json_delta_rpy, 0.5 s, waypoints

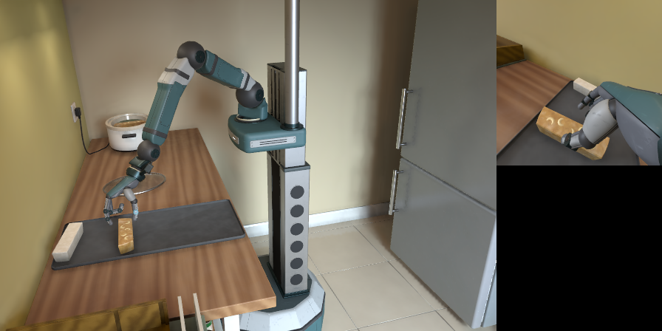R 587 394 81, -3 45 -89, 100 6 0, 38, tips 15 10 124, 15 84 125, 6 43 74. Base. Camera 437 1579 711, -20 -90 -38, -97 24 -4

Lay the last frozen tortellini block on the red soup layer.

{"arm": {"position": {"x": -5.8, "y": -0.3, "z": -45.2}, "rotation": {"roll": 0.8, "pitch": -0.1, "yaw": -0.4}, "thumb": {"thumb_x": -0.3, "thumb_y": 0.3, "thumb_z": 0.2}, "index": {"index_x": 0.0, "index_y": 0.2, "index_z": 0.0}, "middle": {"middle_x": 0.0, "middle_y": 0.0, "middle_z": 0.1}}}
